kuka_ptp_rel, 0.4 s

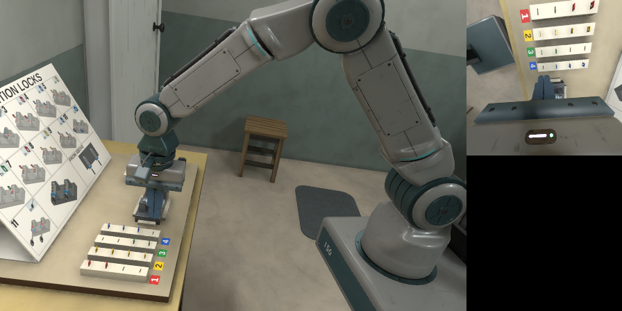R joints 5 36 -15 101 12 45 -104, 557 -147 911, 0 0 -100, 98 -21 0, 0. Torso joints 519. Base. Camera 572 464 1390, -23 -85 -47, -97 19 14

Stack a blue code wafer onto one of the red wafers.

PTP_REL {A1 5.64, A2 0.41, A3 0.14, A4 -2.68, A5 -0.44, A6 2.20, A7 -4.83}
GRIP(0.0)
